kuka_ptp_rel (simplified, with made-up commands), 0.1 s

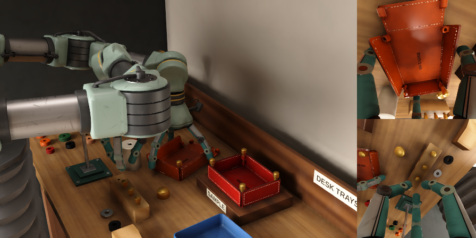R joints 88 5 -95 101 -126 104 53, 411 60 107, 0 0 -100, -98 -18 0, 25, tips 0 -20 147, 18 10 147, -18 10 146. L joints 72 30 -80 76 -130 100 -21, 572 174 28, -2 -12 -99, 83 -56 5, 142, tips 0 93 141, 76 -43 143, -75 -43 144. Torso joints 362. Base. Camera 275 -928 686, 24 87 -43, 96 -29 -4

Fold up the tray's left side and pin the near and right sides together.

R: PTP_REL {A1 -0.13, A2 0.04, A3 -0.11, A4 0.06, A5 -0.11, A6 -0.12, A7 0.09}
R: GRIP(25.4)
L: PTP_REL {A1 -0.15, A2 0.36, A3 -0.13, A4 1.01, A5 -0.62, A6 -0.18, A7 0.80}
L: GRIP(141.8)
L: SET_thumb({thumb_x 0.0, thumb_y -1.1, thumb_z 1.1})
